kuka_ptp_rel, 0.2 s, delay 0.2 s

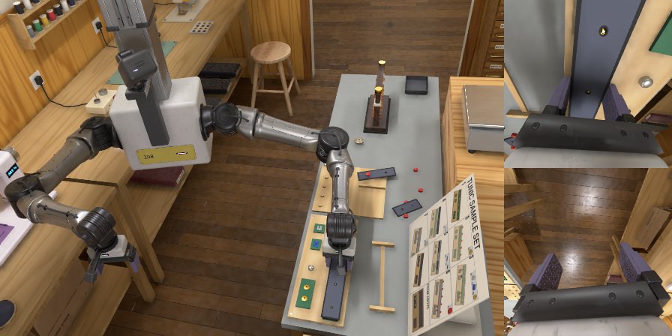R joints 98 21 -87 83 97 -97 62, 576 -71 237, 0 0 -100, 0 -100 0, 94. L joints 49 73 -54 86 80 -85 -6, 476 561 33, 0 -1 -100, -28 -96 0, 54. Torso joints 236. Base. Camera 1348 426 1243, -74 -8 -66, 1 99 -12

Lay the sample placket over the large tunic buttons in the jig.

L: PTP_REL {A1 -0.15, A2 -0.06, A3 -0.06, A4 -0.05, A5 -0.05, A6 0.21, A7 0.01}
L: GRIP(47.7)
